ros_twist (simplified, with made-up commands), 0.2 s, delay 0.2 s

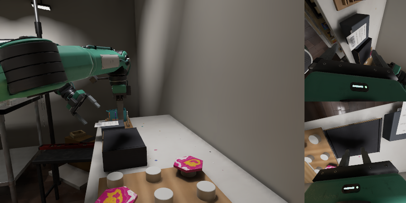R 638 20 166, 0 1 -100, 1 100 1, 36. L 508 257 127, 65 -36 -67, 59 -32 74, 110. Base. Camera 592 -729 345, 22 96 -17, 97 -23 -3

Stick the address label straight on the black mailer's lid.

right_twist: {linear: {x: 0.000, y: 0.000, z: 0.000}, angular: {x: 0.00, y: 0.00, z: 0.00}}
right_gripper: {position: 0.036}
left_twist: {linear: {x: 0.004, y: 0.001, z: -0.017}, angular: {x: -0.10, y: -0.15, z: 0.00}}
left_gripper: {position: 0.070}
cmd_vel: {linear: {x: 0.000, y: 0.000}, angular: {z: 0.00}}
